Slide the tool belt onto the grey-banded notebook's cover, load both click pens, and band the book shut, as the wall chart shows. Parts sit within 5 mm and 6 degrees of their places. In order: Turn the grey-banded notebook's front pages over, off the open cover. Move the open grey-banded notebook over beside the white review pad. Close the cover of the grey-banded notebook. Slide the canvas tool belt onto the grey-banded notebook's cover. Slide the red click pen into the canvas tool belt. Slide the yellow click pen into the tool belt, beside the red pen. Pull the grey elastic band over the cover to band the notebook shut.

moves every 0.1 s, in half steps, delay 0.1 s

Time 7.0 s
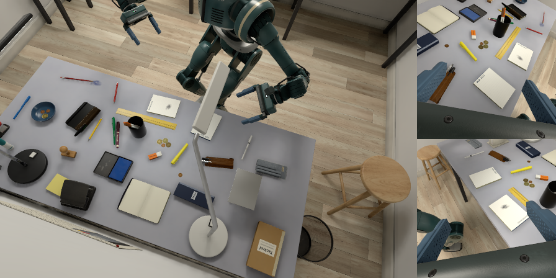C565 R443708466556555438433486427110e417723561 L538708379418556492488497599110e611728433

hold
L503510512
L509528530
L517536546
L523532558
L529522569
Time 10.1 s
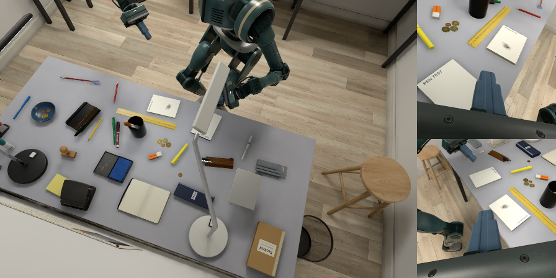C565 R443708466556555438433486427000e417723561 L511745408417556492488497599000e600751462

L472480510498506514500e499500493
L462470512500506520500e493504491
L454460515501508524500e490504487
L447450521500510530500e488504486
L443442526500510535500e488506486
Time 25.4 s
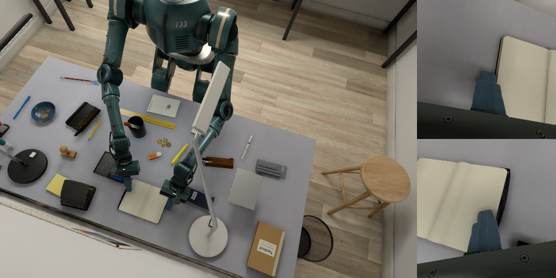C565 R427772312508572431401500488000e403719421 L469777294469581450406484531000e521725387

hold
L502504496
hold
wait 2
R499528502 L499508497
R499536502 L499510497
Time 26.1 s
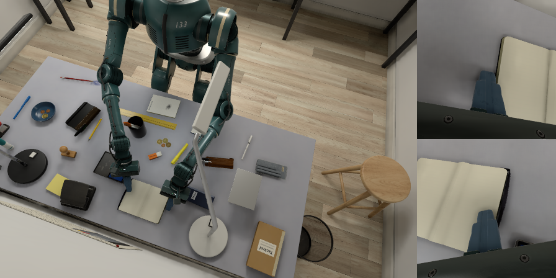C565 R427772312508572431401500488000e403719421 L470777294470581450406484531000e521725387

R498538504 L499512497
hold
hold
L497508497
L495504496501498498500
L491504496
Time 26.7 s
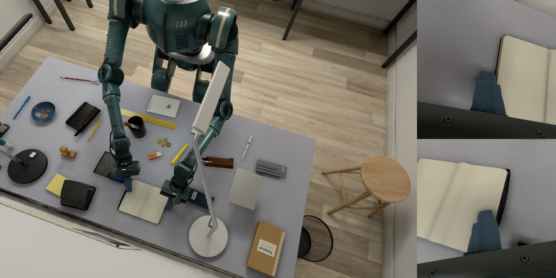C565 R427772312508571430401500488000e404719421 L470777294470581449406484531000e520725387

L490502498
L494500498
L496496498
L496488498
L496484498499500497500
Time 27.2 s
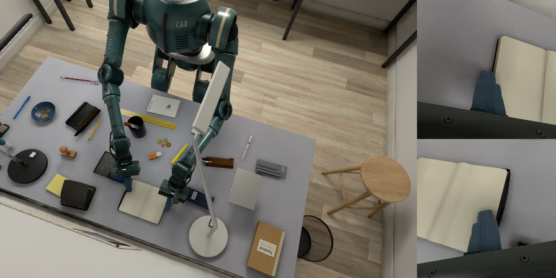C565 R427772312508571430401500488000e404719421 L468775294471581449406485530000e520725387

L494480499498500495500
L492476499499500493500
L487472501499500491500
L484470502499500491500
L480470502498504495500
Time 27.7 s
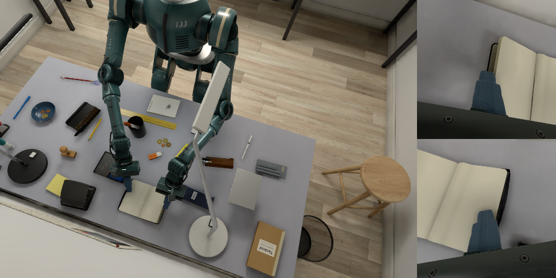C565 R427772312508571430401500488000e404719421 L467768294476581447405491530000e520723386

L474472504498508495500
L470474504499510497500
L467478506500510500500
L466482507499512502500
L465488507498514504500
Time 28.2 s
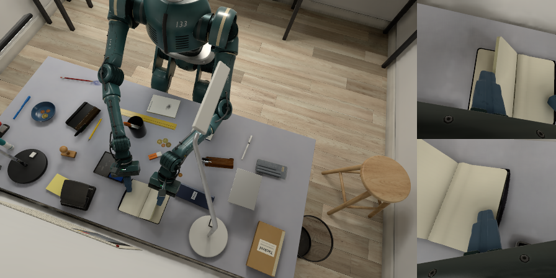C565 R427772312508571430401500488000e404719421 L461759296476581447407496536000e518720384

L467492506497512501500
R497534507 L470492504496508500500
R497518507 L474494504496506500500
R494496508 L479498504496502500500
R483476514 L478496506496498500500
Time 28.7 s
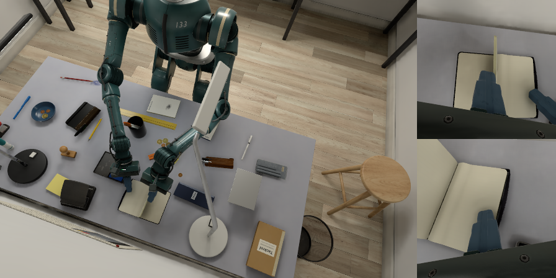C565 R427772312508572431401500488000e403719421 L453755298470579447411496545000e517720384

R472458520 L477492508494496498500
R452454532 L475492509492494494500
R434458537 L474498511488492493500
R425458538 L471500512486492487500
R427454534 L468500513484492482500
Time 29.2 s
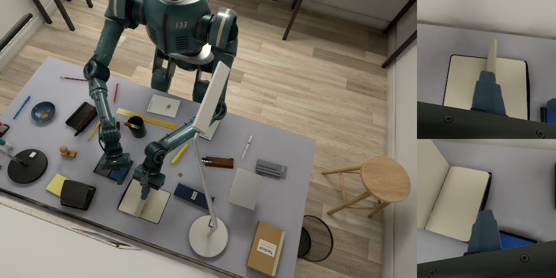C565 R416762318508573432401500488000e386719427 L447754300475576440409503541000e513720385

R434456526 L467502512481492479500
R444460519 L468506513480492476500
R455466513 L469506511482492481500
R465472507 L469504511484494487500
R475482502 L469502511488496493500
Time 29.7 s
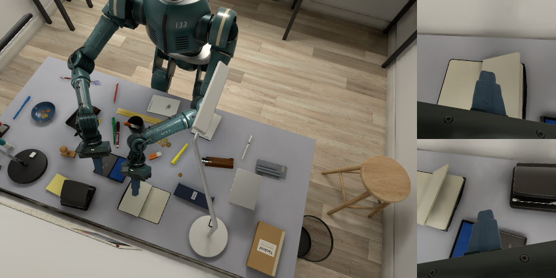C565 R399751325508573432401500488000e371716435 L438755303494568427409526531000e501719388

R485490500 L476500511494500499540
L491508516499502513540
L504518521503502523540
R501500498 L512524523503502528540
L511522524503502529540
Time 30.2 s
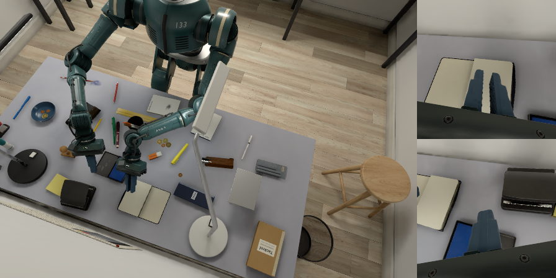C565 R395748325508573432401500488000e369714435 L433757307492564423407523529015e501722390

R500500500 L511522524503500528540e548544516
L512520523504500526540
L508512512502502516540
L503504503500500504540
L497500501500500500540
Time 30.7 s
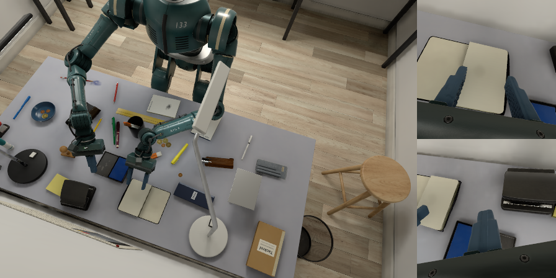C565 R395748325508573432401500488000e369714435 L436761313476561425405500530060e513732393

L500500500500500500540
L500500500
L500502500
hold
hold
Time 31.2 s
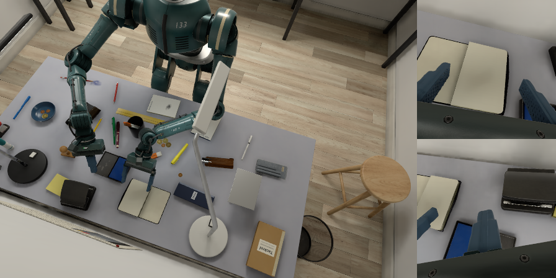C565 R395748325508573432401500488000e369714435 L436761313476561425405500530105e513732393

L493520482
L486542466499502497500
L486548461
L488542467499500497500
L492536479499500497500
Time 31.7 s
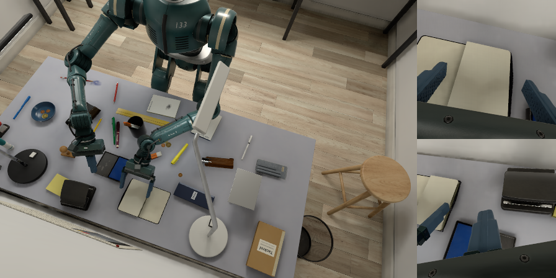C565 R395748325508573432401500488000e369714435 L434769307476561425405501531109e507731393

L494530489
L499530493
L498526495
L500516496
L502514496501500498471
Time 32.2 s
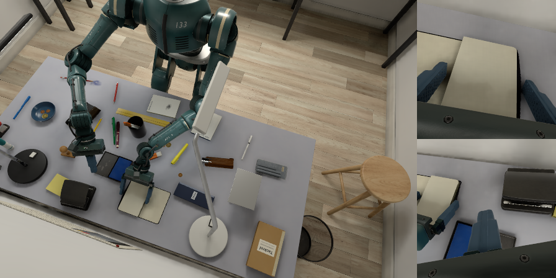C565 R396748326508573432401500488000e369714435 L433776304477561424405502531109e500729394

hold
hold
hold
hold
hold
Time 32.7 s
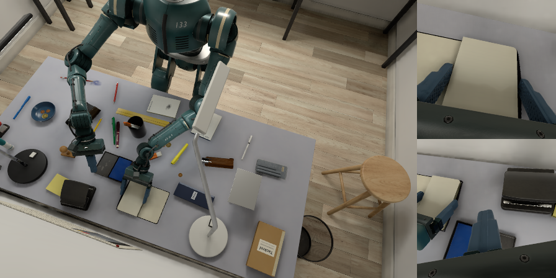C565 R395748326508573432401500488000e369714435 L432777304475561424405501532095e500729394

L508496501
L509478504
L502460505
L501452507
L510460513
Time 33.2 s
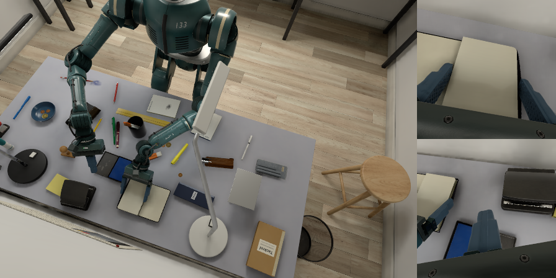C565 R395748325508573432401500488000e369714435 L433771305477561425405503531094e502729393

L527470518
L549480528502500501500
L566488535
L575494539
L577496539
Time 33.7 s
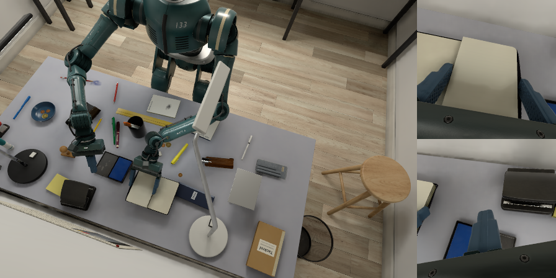C565 R395748325508573432401500488000e369714435 L445764312477562425405502531095e518733392

L577494539
L577494539500502500500e585514525
L579496540
L574496536
L545496522
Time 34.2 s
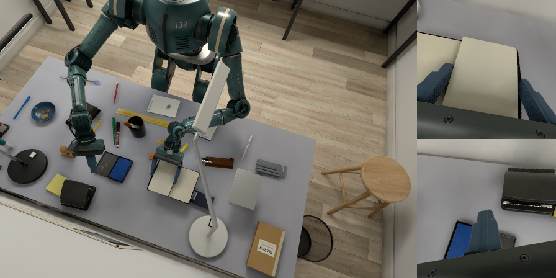C565 R395748325508573432401500488000e369714435 L466762324476562425405503532095e542737398

hold
L500500500
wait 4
L499498502
hold
hold
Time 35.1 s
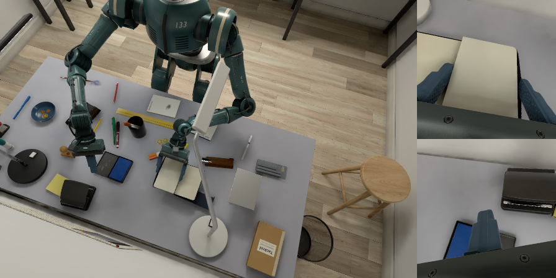C565 R395748325508573432401500488000e369714435 L469762325476562425405503532095e548737400

hold
B497499500
B490497500
B481492500
B471488500
B462484500
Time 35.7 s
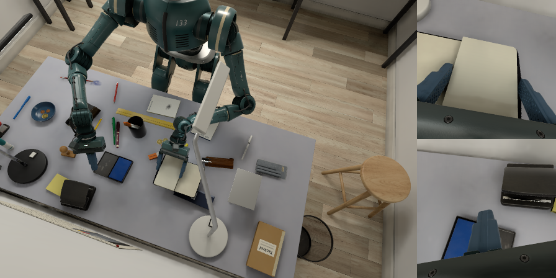C565 R395748330508573433401500488000e369714440 L469762330476562425405502532095e548737405

B455481500
B449479500
B444477501
B440475501
B439475500
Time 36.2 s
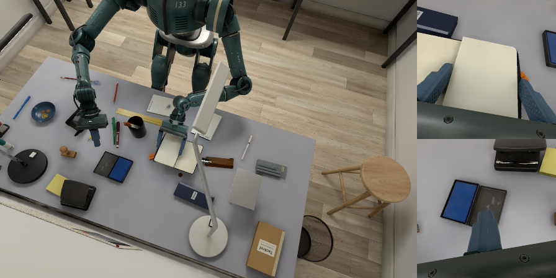C565 R394748357508573432401500488000e367714467 L467762358476562425405503532095e546737432

B439475500
B442476501
B445477501
B451480500
B458483500
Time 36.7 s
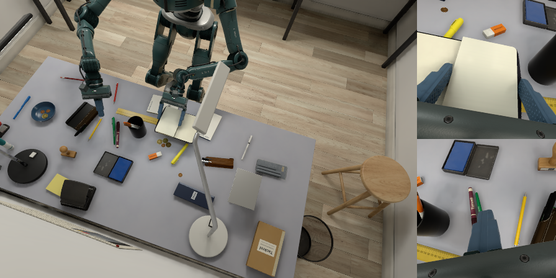C565 R391748393508573432401500488000e365714503 L465762393476561425405503532095e544737468

B465485500
B474489500
B484493500
B493497500
hold
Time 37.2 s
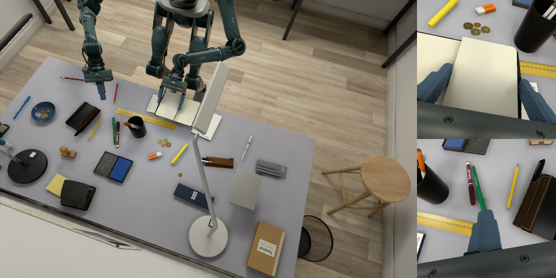C565 R390748412508573432401500488000e364714521 L464761412476561425405503532095e542737487

hold
hold
hold
R481492549509510499500
R464486595518520499500 L497500503
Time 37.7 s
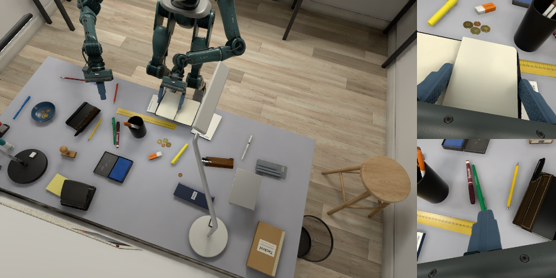C565 R390748412508573432401500488000e364714522 L464762412476562425405503532095e542737487

R456484614522524501500 L472500520
R460486613522526499540 L447502536
R464488615522526499540 L436502542
R469492613522526499540 L436502542
R475498613523526497535 L435502544
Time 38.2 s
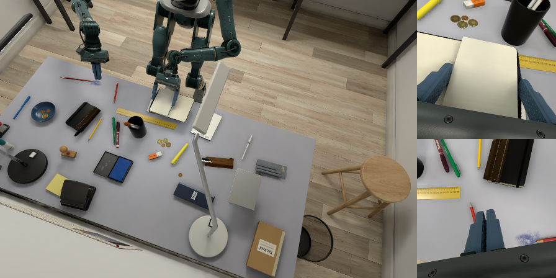C565 R379744440495584446401501510008e349712537 L455762418477562425405503532095e535739487

R481504611522526494500 L438504543
R485506611521528492500 L438504543
R490508611521528492500 L438502543
R492510610520526493500 L435502544500502500500
R492510610520526493500 L436504542
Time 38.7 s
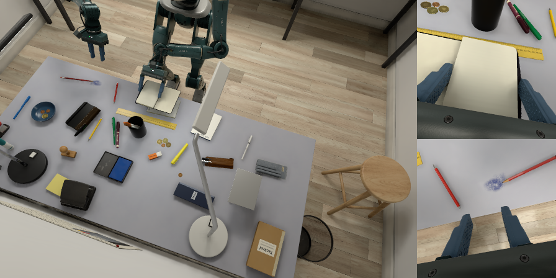C565 R374745470489593465406502535043e340709553 L437764430477562425405503532095e520743488

R491510612521528492500 L438504543e442510519
R493508603518526493500 L438502543
R497504564512516497500 L437502545
R499502523 L441502540
R499502502503502499500 L464502524499502502500
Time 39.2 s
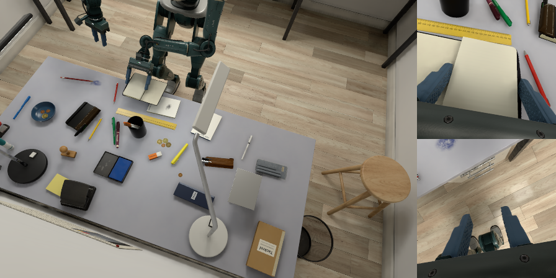C565 R372747496488598482416500554043e336706568 L419765442476562425405503532094e504745493

hold
L500500500
hold
hold
hold
L500518500498498495500
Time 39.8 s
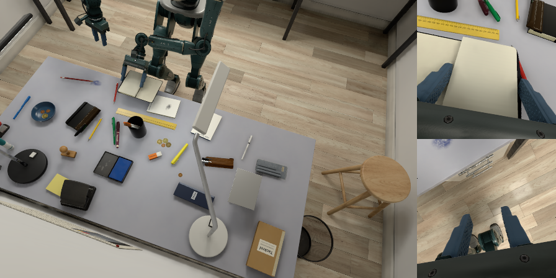C565 R372748496488598483417500555043e336706568 L415765445475562425406502533094e500745494

L499538502497498492500
L499540502496500494500
L500532500497502497500
L500526500
L500520500501500498500
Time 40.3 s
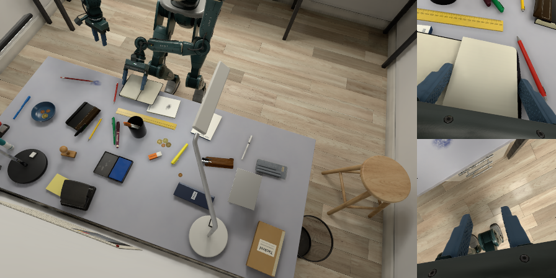C565 R372748496488598483417500555043e336706568 L414773445478561424406507533094e500746495

L500510500
hold
hold
L500502500500500500511
hold
hold
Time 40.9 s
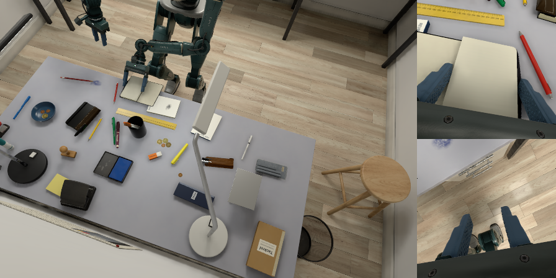C565 R372748496488598483417500555043e336706568 L414776445479561424406507532097e500746496

R500500500
hold
hold
L500490500
L500470500
L514452504501494507460
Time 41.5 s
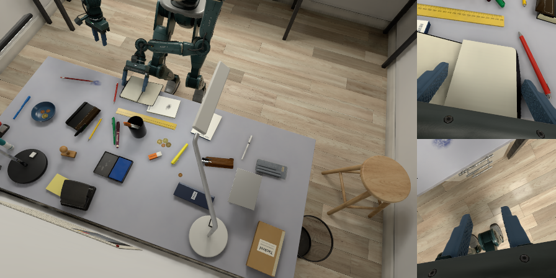C565 R372748496488598483417500555043e336706568 L415774445479561424406508533105e500746496

L540448513502488520460
L562450518504482532460
L573448518505478539460
L576448520504476541460
L578448520503476543460e564528534
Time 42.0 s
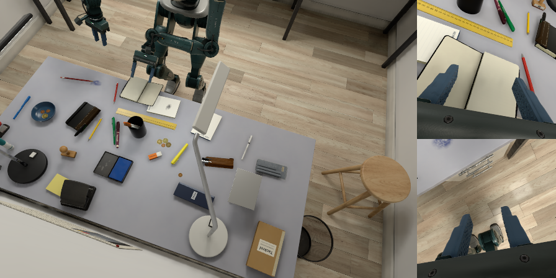C565 R372747496488598483417500555043e336706568 L428760449475557422403482518074e511749497

L563460516503480534464e548520531
L530482506
hold
hold
hold
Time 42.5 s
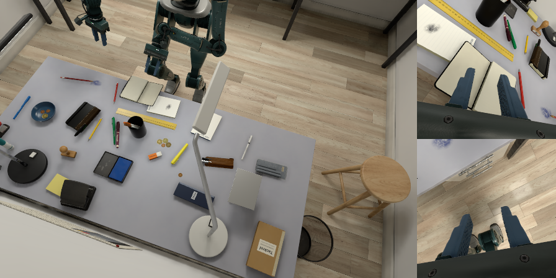C565 R372747496488598483417500555043e336706568 L439753452473553420407464508034e521753502

hold
hold
L498500499
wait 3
Le504492485
Le513472455
L500502500e516456437
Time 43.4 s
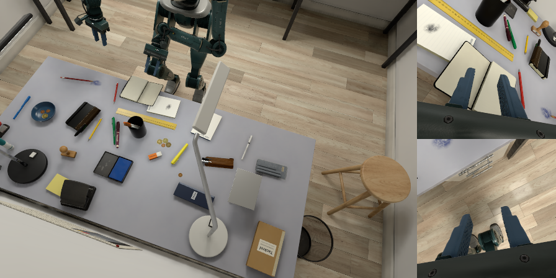C565 R372748496488598483417500555043e336706568 L438753452473553420407464508034e521753501

Le515448435
Le512444437
Le508442440
L502502501e504440445
Le500438450
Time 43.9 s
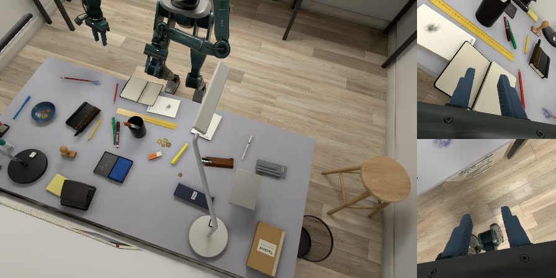C565 R372748496488598483417500555043e336706568 L438753452473553419407464507034e525739484

L500502500e494436454
L501502498e490432457
L501500498501500498500e489432460
L503500499e484430465
Le484434471
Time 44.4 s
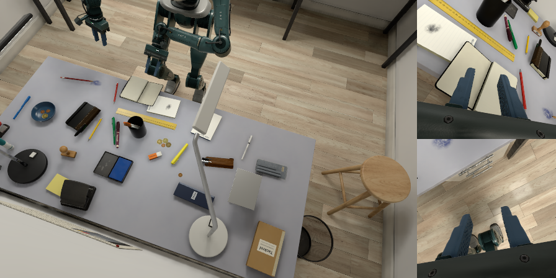C565 R372747496488598483417500555043e336706568 L438753452473553420407464507034e523721472

hold
hold
hold
hold
L494512524496494524500
L489526545492488549500e497556523
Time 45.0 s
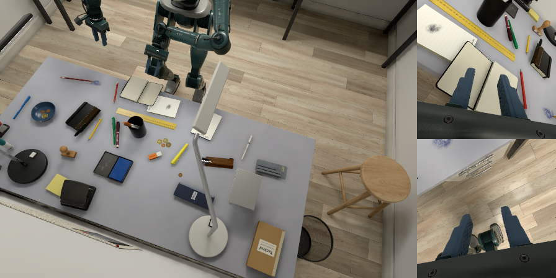C565 R372747496488598483417500555043e336706568 L438753452473553420407464507034e521712468

L496536550491486557500
L505540539491486557500
L516546529493486558500
L526548520493486558500
L534546508491486557500e525548537
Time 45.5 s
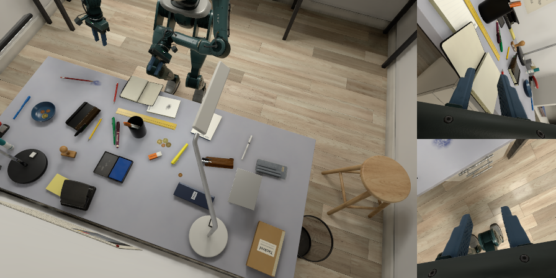C565 R372747496488598483417500555043e336706568 L439763462464530412435424501034e523730477

L538542497491486557500e523538534
L545534482491486557500e525532533
L543528471492488553500e521524527
L521518461497492533500e507508509
L497510455
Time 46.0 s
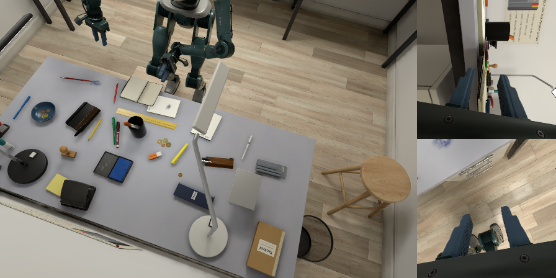C565 R372747496488598483417500555043e336706568 L450774460468502405482402504034e529740486

L485502454
L485500459500500500466
L491500475
L497500492
hold
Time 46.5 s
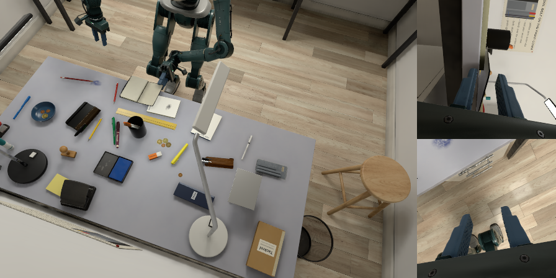C565 R372747496488598483417500555043e336706568 L448775449469499405487401505023e528739485

hold
hold
hold
hold
R493502495493516497500 L499494502498500490500
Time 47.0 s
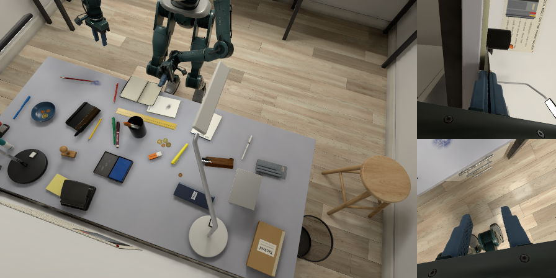C565 R372747496488598483417500555043e336706568 L448775449469500405487401505001e528739485

R489504489486532496500 L497488501493500480500
R488506486485536496500 L497480501488500471500
R488506486483536493500 L495474502485500463500e493480482
R488504486482536492500 L489468504484500452500e486476477
R487504486482536492500 L485462504479500443500e480474476
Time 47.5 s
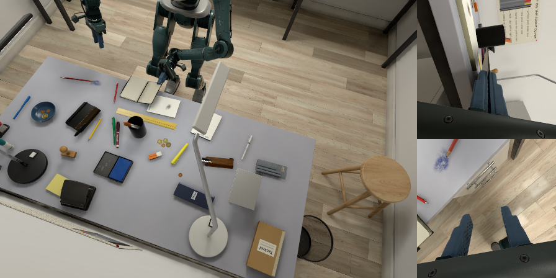C565 R369749493487596474437513576043e335706571 L447770450469500405461409513001e527736482

R488504486482534492500 L480462507478500440500e475476478
R488504486482534492500 L475464507478498439500e467474480
R488504486482534490500 L472468510478498440500e461476483
R487504486481534490500 L469474511476500440500e456476486
R488506486481534488500 L465478511476500440500
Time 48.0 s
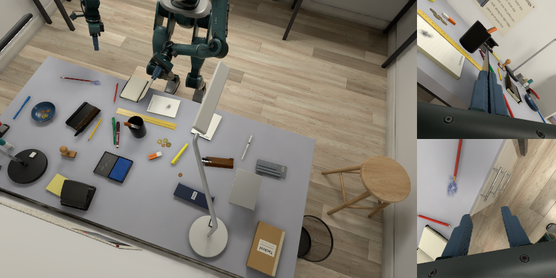C565 R366750489485591462466532589043e335706575 L440761452469500405418448526001e519729476

R488504486481534488500 L462482512478500440500
R488504486480534487500 L460486513478500440500e455490498
R488504486480532487500 L460492513478500439500e459498504
R488504486480530487500 L461496514478500440500
R488502488480532485500 L460502513478500440500e455498509
